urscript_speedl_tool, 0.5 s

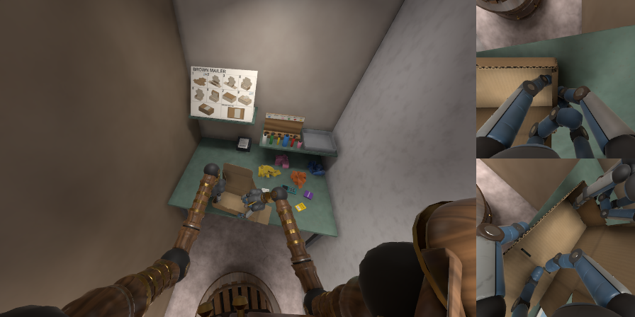R 35 913 462, -59 77 25, 28 -9 96, 142, tips 0 -82 179, -13 0 156, 5 80 179, -58 4 180. L -135 927 525, 0 100 8, -90 3 -43, 0, tips 0 14 181, 34 13 187, 1 28 106, -13 3 179. Base. Head -8 47. Camera 972, 0 74 67, 100 0 0

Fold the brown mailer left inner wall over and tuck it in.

speedl(in_tool([-0.023, -0.005, 0.021, 0.00, 0.07, -0.01]), a=5) # right
rq_move(93) # right
set_thumb([0.000, 0.000, 0.002]) # right
set_index([0.000, 0.000, 0.000]) # right
set_middle([-0.026, -0.005, 0.001]) # right
set_ring([0.028, -0.020, -0.002]) # right
speedl(in_tool([0.004, -0.002, 0.015, -0.06, -0.04, 0.01]), a=5) # left
rq_move(255) # left
set_thumb([0.000, 0.000, 0.000]) # left
set_index([0.000, 0.000, 0.000]) # left
set_middle([-0.005, -0.013, 0.029]) # left
set_ring([0.000, 0.000, 0.000]) # left
set_base([0.000, 0.000, 0.000])
set_head([0.00, 0.00])
